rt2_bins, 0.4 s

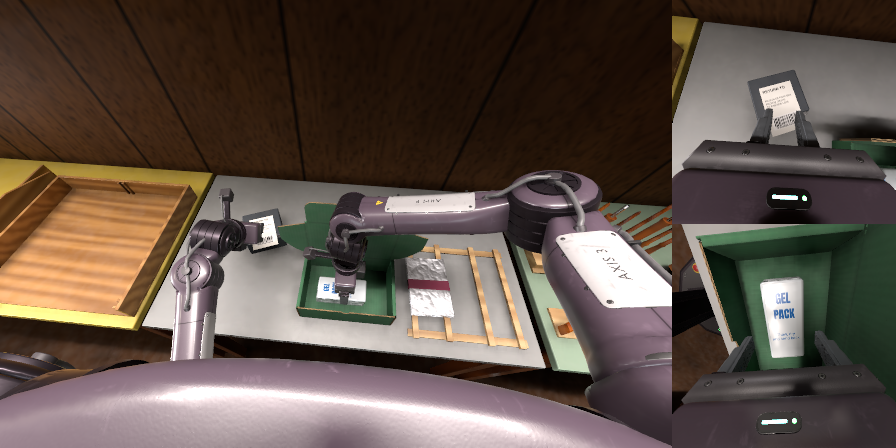R 393 6 94, 0 0 -100, 100 0 0, 88. L 503 272 166, 64 0 -77, 0 -100 0, 32. Base. Camera 127 7 760, 57 5 -82, 9 -100 0

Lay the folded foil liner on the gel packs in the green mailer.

0 127 123 147 128 128 128 52 128 128 128 128 128 128 182 128 128 128
